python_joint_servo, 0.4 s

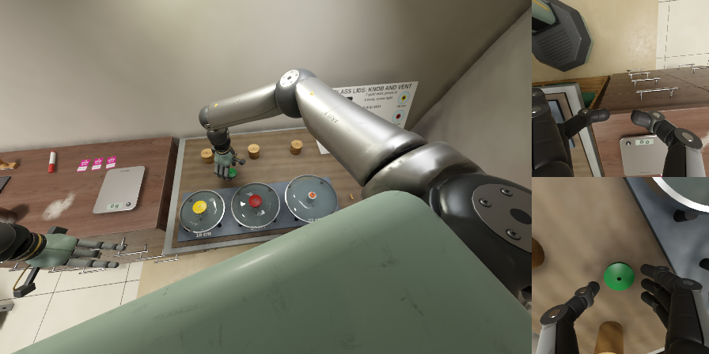R joints 85 3 -120 61 -60 9 18, 591 -42 47, 1 0 -100, -70 71 0, 60, tips 0 -40 145, 23 37 146, 0 38 147, -23 38 146. L joints 107 82 -122 117 -75 -6 9, 383 442 156, 0 0 -100, 42 91 0, 27, tips 0 23 129, 23 -102 130, 0 -21 130, -23 -103 129. Torso joints 822. Base. Camera 115 -24 735, 47 -20 -86, -38 -92 0
right.servo_j([1.476, 0.057, -2.098, 1.070, -1.045, 0.156, 0.308])
right.gripper.move(0.060)
right.move_thumb(0.000, -0.040, 0.145)
right.move_index(0.023, 0.037, 0.146)
right.move_middle(0.000, 0.038, 0.147)
right.move_ring(-0.023, 0.038, 0.146)
left.servo_j([1.861, 1.437, -2.133, 2.047, -1.303, -0.097, 0.155])
left.gripper.move(0.027)
left.move_thumb(0.000, 0.023, 0.129)
left.move_index(0.023, -0.102, 0.130)
left.move_middle(0.000, -0.021, 0.130)
left.move_ring(-0.023, -0.103, 0.129)
torso.move(0.822)
base.move(0.000, 0.000, 0.000)

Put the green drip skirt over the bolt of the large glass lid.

right.servo_j([1.454, 0.048, -2.107, 1.044, -1.030, 0.153, 0.297])
right.gripper.move(0.059)
right.move_thumb(0.000, -0.039, 0.145)
left.move_index(0.023, -0.103, 0.129)
left.move_middle(0.000, -0.022, 0.130)
left.move_ring(-0.023, -0.102, 0.129)
